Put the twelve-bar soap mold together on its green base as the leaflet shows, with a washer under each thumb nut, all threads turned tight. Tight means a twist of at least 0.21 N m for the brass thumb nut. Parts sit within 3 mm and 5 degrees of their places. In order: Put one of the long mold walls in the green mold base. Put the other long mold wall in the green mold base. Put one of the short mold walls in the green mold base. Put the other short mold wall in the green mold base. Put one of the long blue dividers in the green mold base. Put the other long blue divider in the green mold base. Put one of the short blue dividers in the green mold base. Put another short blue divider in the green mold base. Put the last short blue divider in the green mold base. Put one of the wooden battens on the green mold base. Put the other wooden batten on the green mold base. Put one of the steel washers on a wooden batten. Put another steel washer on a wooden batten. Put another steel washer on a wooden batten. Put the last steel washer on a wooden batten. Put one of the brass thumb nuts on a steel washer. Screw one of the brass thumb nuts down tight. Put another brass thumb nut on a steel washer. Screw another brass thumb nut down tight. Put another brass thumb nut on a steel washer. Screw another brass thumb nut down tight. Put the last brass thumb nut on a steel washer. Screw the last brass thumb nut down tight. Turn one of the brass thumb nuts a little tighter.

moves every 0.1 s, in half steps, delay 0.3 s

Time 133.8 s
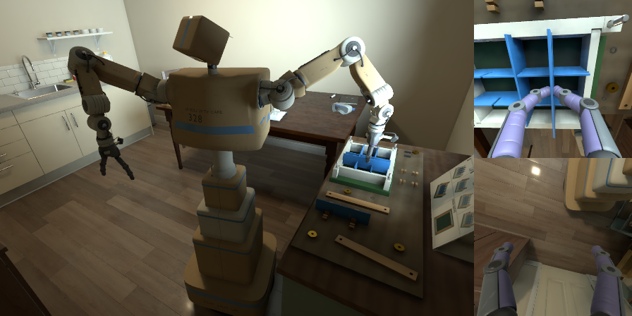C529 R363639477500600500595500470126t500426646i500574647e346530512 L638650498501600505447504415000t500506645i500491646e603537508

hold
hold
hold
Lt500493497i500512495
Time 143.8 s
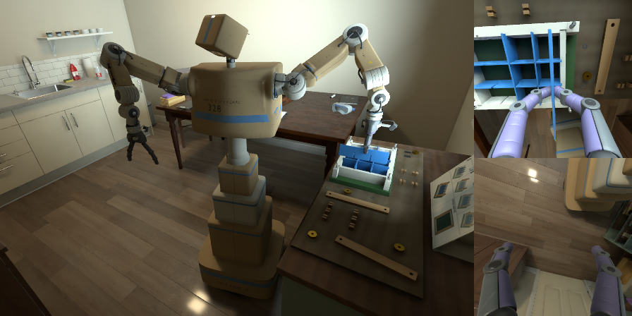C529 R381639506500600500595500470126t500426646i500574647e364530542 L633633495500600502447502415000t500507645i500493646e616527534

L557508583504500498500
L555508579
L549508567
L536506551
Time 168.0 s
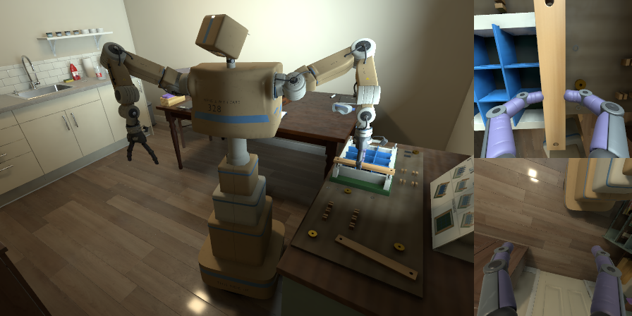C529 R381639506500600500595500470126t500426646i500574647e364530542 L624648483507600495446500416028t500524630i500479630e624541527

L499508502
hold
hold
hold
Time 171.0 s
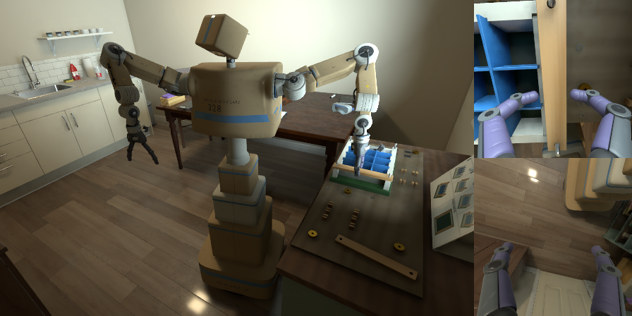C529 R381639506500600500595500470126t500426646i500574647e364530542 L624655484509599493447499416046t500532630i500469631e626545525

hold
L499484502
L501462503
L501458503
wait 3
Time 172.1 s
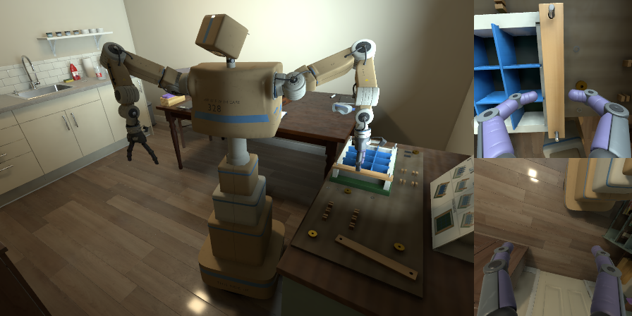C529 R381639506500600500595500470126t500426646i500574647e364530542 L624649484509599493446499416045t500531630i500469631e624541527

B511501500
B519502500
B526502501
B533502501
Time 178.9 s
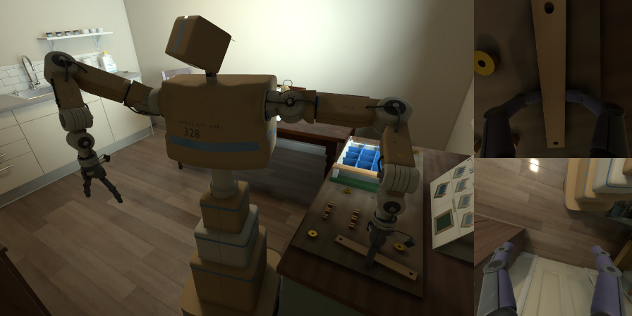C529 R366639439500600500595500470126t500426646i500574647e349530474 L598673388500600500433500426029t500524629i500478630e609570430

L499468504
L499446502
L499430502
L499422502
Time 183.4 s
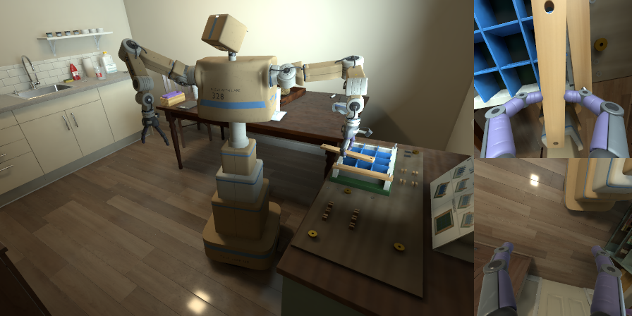C529 R382639554500600500596500471126t500426646i500574647e365530589 L618644507500600500434500424028t500523629i500479630e627556557

L574488562499492502500
L574488562500492500500
L574488562498494499500
L575488563498494499500
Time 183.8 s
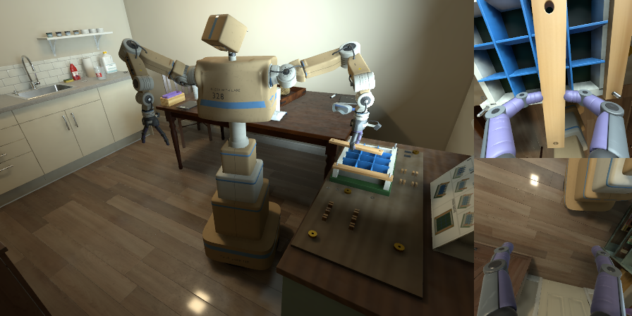C529 R382639554500600500596500471126t500426646i500574647e365530589 L634642520499600500438499421028t500523629i500479630e626545566

L573488564500492500500
L574490562501492498500
L570498560501492498500
L567516558
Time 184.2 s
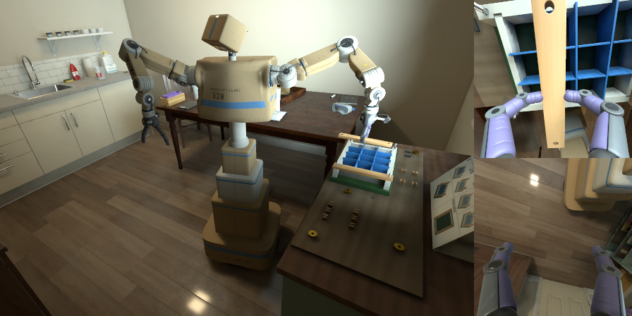C529 R383639554500600500596500471126t500426646i500574647e365530589 L650640532499600500442499418028t500523629i500479630e625541573

L557532548500494500500
L533530530
L511516512
hold
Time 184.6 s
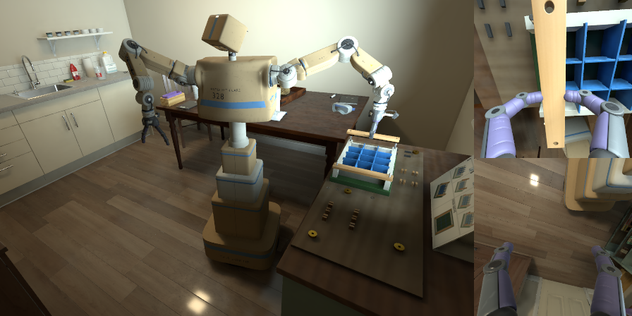C529 R383639554500600500596500471126t500426646i500574647e365530589 L664644544499600500446499416028t500523629i500479630e626544573

hold
hold
hold
hold
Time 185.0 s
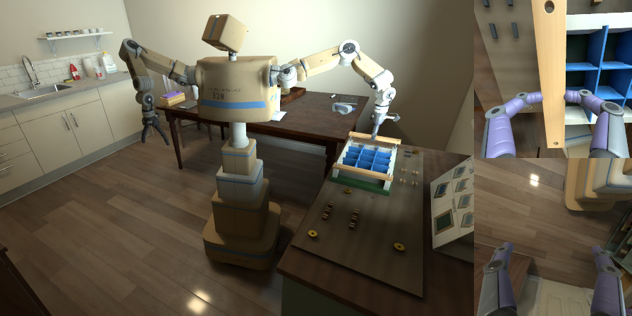C529 R382639554500600500596500471126t500426646i500574647e365530589 L666646545499600500447499415028t500523629i500479630e627545573

hold
L498496503
hold
L498496503
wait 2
L498502506
L500508507
L500506507
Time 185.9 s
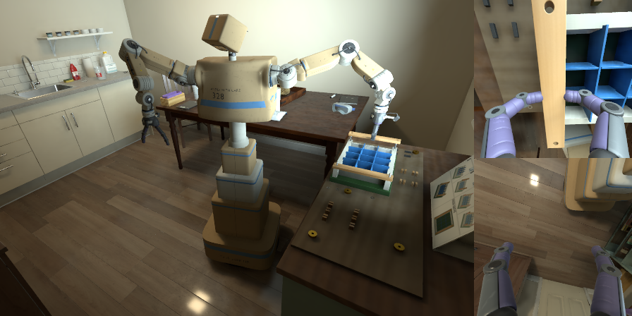C529 R383639554500600500596500471126t500426646i500574647e365530589 L666646545499600500447500415028t500523629i500479630e627545573

hold
hold
hold
hold
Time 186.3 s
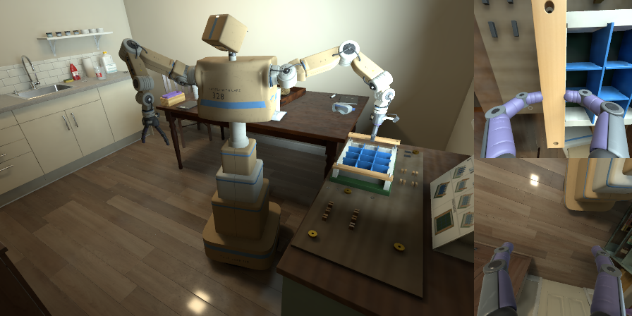C529 R383639554500600500596500471126t500426646i500574647e365530589 L666648546499600500447500415028t500523629i500479630e627546573

L499500502
L499504502
L498506503
L498508503
L499508502
hold
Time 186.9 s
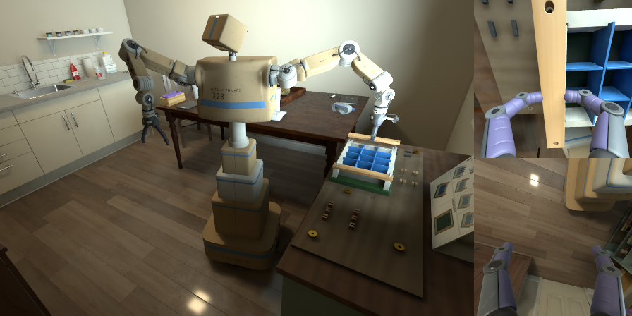C529 R383639554500600500596500471126t500426646i500574647e365530589 L666649546499600500447500415028t500523629i500479630e627547573

hold
hold
L498506503499500497500
L498516503498502496500e504514508
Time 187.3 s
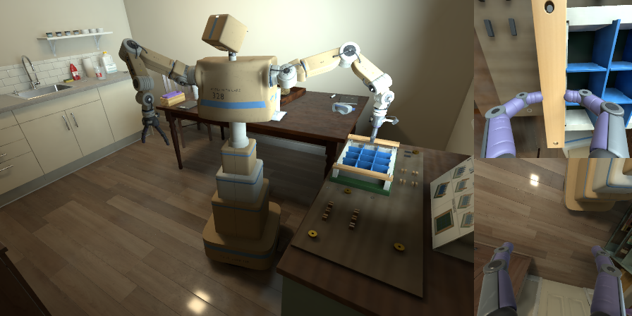C529 R383639554500600500596500471126t500426646i500574647e365530589 L666651546499600500447500415028t500523629i500479630e627548572

L499512502
hold
hold
hold
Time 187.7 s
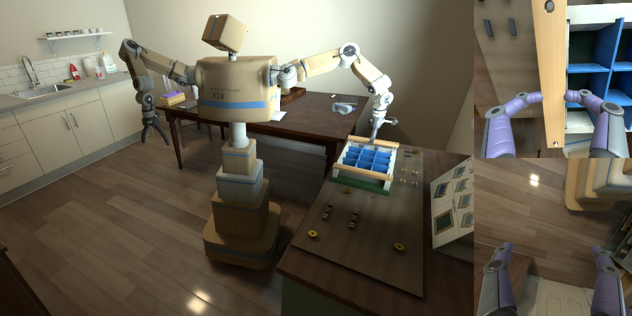C529 R382639554500600500596500471126t500426646i500574647e365530589 L666653546501600499446500416028t500523629i500479630e628549574

L498502503
L498508503
hold
hold
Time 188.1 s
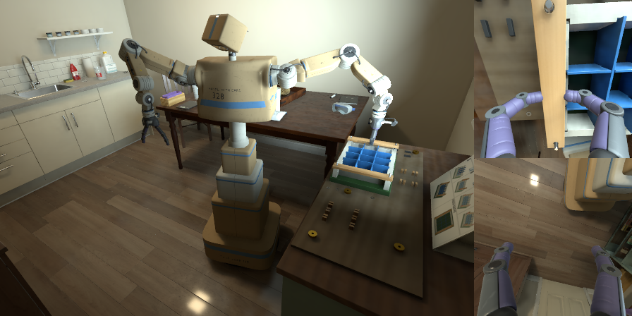C529 R382639554500600500596500471126t500426646i500574647e365530589 L666654546501600499446500416028t500523629i500479630e628550574

hold
Lt500490496i500515494
Lt500497499i500505499
Lt500501500i500499500
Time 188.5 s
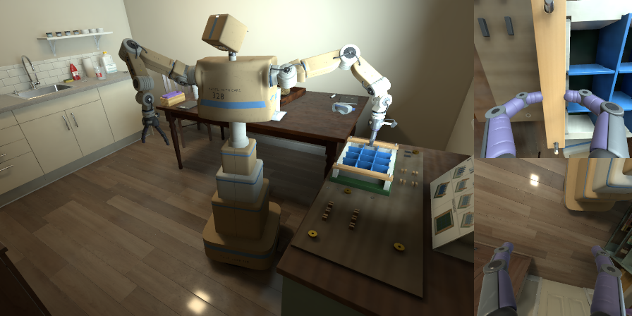C529 R383639554500600500596500471126t500426646i500574647e365530589 L666655546501600499446500416028t500523629i500479630e628550573

Lt500503500i500497500
Lt500505500i500496499
Lt500508500i500492499
Lt500505500i500494500
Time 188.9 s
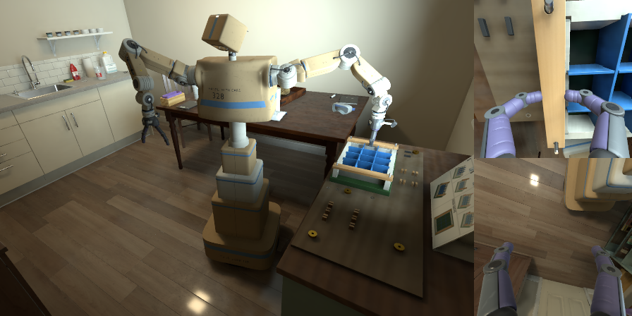C529 R383639554500600500596500471126t500426646i500574647e365530589 L666655546501600499446500416032t500525630i500476631e628550573

Lt500502500
hold
hold
hold
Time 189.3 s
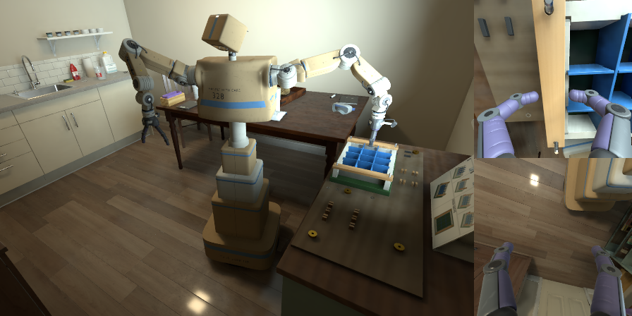C529 R383639554500600500596500471126t500426646i500574647e365530589 L666655546501600499446500416045t500532630i500470630e628550573

hold
L499494502
L499478502
L500460507500494500500
L504448534500468500500
L508452563500440500500
L511484583499422502500
L512520586501418503500e501530552
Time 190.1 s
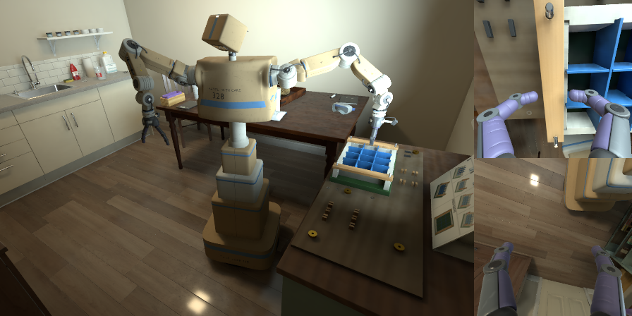C529 R383639554500600500596500471126t500426646i500574647e365530589 L666650547501600499449500414045t500532630i500470630e627546576

L513534574502426501500e503538541
L508530556502444501500
L502514533500470500500
L500502514
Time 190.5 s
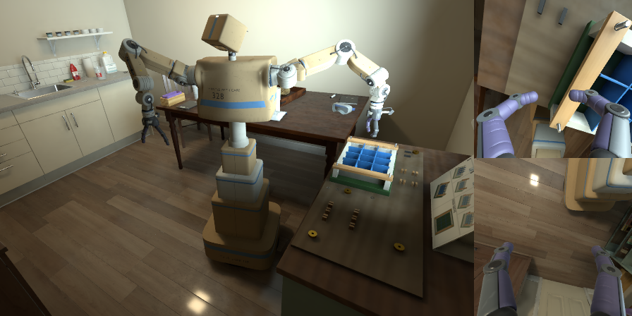C529 R382639554500600500596500471126t500426646i500574647e365530589 L669649563500600499503499400045t500532630i500470630e627550587

hold
hold
L499498502500500500500 B499499500
B498491500
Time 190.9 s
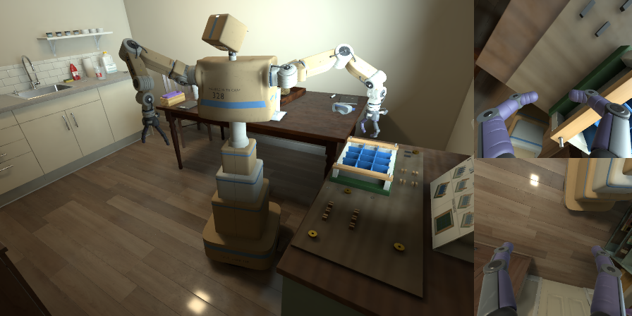C529 R382639554500600500596500471126t500426646i500574647e365530589 L670652569500600499522499402045t500532630i500470630e627551589

B495477500
B493464500
B492458500
B493462500
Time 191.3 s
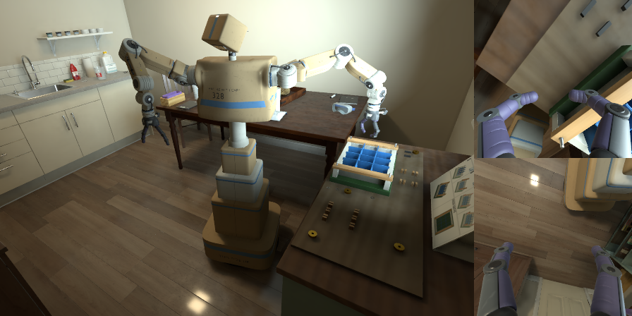C529 R381639555500600500596501471126t500426646i500574647e361530592 L668653570500600500522500402045t500532630i500470630e623551592

B495474499
hold
hold
hold
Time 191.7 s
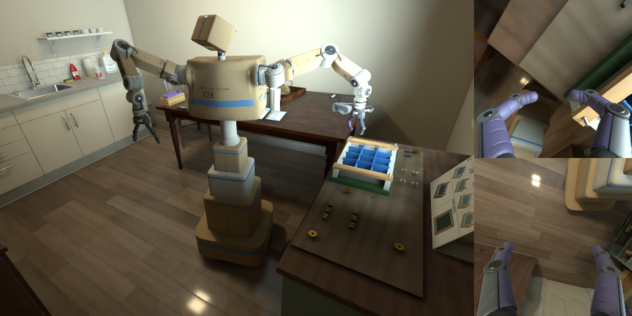C529 R365639563501600500596499471126t500426646i500574647e347530598 L652651578501600499522499402045t500531630i500470630e609551598

hold
hold
hold
hold
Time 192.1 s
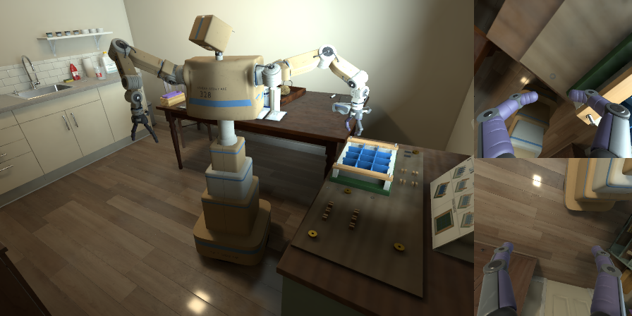C529 R365639563500600500596500471126t500426646i500574647e347530599 L653653577500600500522500402045t500531630i500470630e609552598

hold
hold
hold
L499512502i500502500
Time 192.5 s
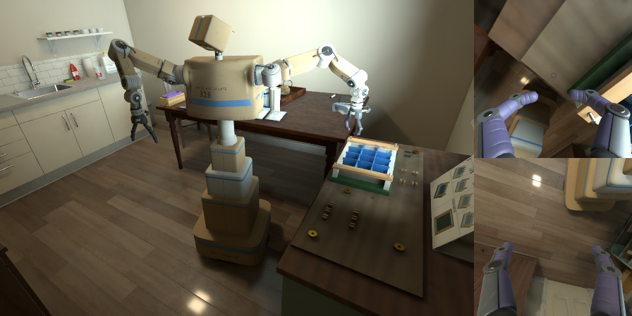C529 R365639564500600500596500471126t500426646i500574647e347530599 L652652578500600500522500402045t500531630i500470630e609551598

L499528502t500490500i500512500
L500538500
L500538500t500488500i500511500
L499524502t500492500i500505500
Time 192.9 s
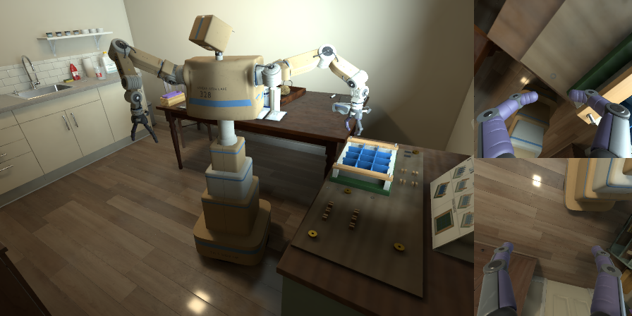C529 R365639564500600500596500471126t500426646i500574647e347530599 L652655578500600500522500402043t500531630i500471630e610554597

Lt500504500
Lt500501498i500508496
Lt500498500i500502500
L499498502i500500501
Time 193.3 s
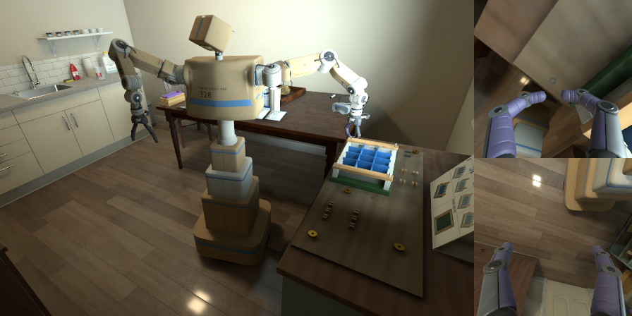C529 R365639563500600500596500471126t500426646i500574647e347530599 L652661578500600500522500402018t500518630i500483631e610557596

L499510502t500497499i500503499
L499522502t500498501i500499501
L499528502t500499501
L499528502
